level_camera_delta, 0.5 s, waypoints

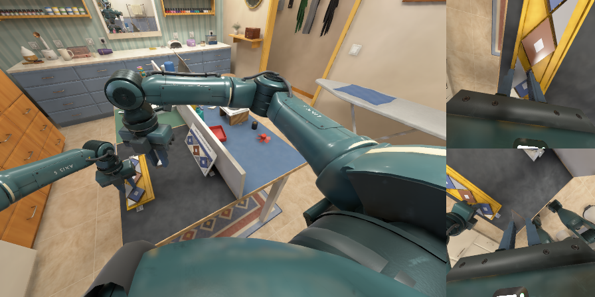R -182 324 284, 0 100 0, 99 0 -14, 21. L -382 530 325, 0 100 -1, 87 0 50, 29. Base. Camera 1406, 0 69 72, 100 0 0

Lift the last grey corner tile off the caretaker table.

R500500500500500500493 L500504500500500500515 B500500500
